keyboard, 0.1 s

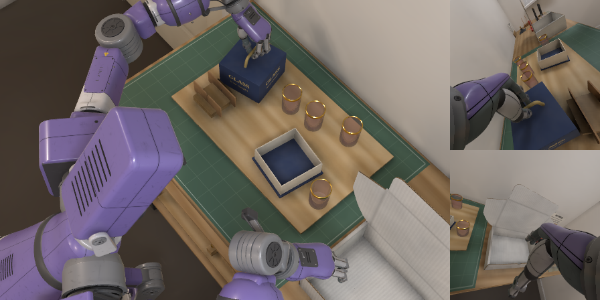R 123 1163 361, 0 100 0, 99 0 15, 96, tips 15 -12 123, 21 106 124, 4 106 125, -13 107 122. L 34 1338 1014, 0 100 0, -81 0 58, 4, tips 15 -37 124, 24 -56 125, 7 -56 125, -10 -40 66. Base. Camera 1463, -3 88 47, 100 3 0

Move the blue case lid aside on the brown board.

L> x4 thumb 0 -1 0
